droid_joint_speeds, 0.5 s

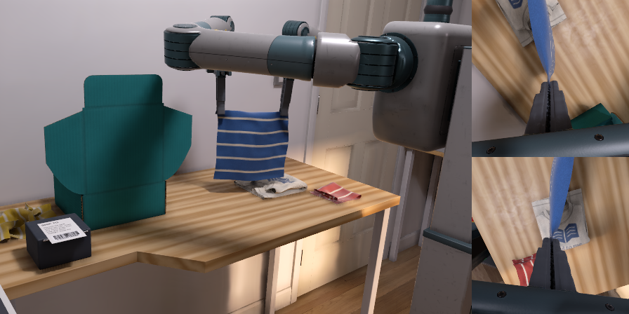R joints 87 16 -77 110 -91 99 33, 515 22 286, 3 6 -100, 87 -50 0, 2. L joints 91 39 -82 98 -86 97 -60, 621 207 286, -2 -5 -100, -87 50 -1, 2. Torso joints 804. Base. Camera -501 1140 547, 71 -64 -27, -66 -75 6

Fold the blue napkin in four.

[0.00, 0.23, 0.05, -0.03, 0.07, 0.03, -0.93, 0.97, 0.03, -0.01, 0.02, 0.35, 0.03, -0.03, 1.04, 0.97, 0.000, 0.000, 0.000, 0.000]
